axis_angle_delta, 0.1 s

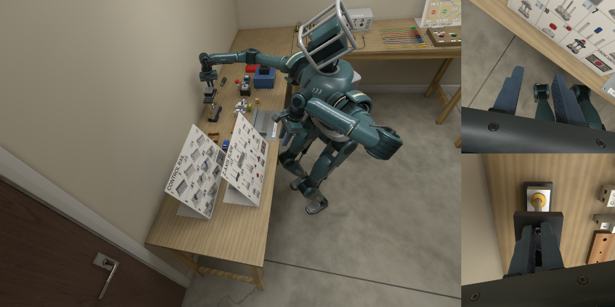R 505 -535 1013, 2 3 -100, -94 34 -1, 9. L 380 217 1160, 30 -6 -95, -19 -98 0, 35. Base. Camera 717 807 1912, -11 -64 -76, -92 35 -16

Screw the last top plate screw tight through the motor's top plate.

right position: 0.1 0.1 -0.1; rotation: 0.02 0.03 -1.00 27.0; gripper: 0.0
left position: 0.0 0.0 0.0
base: 0.0 0.0 0.0
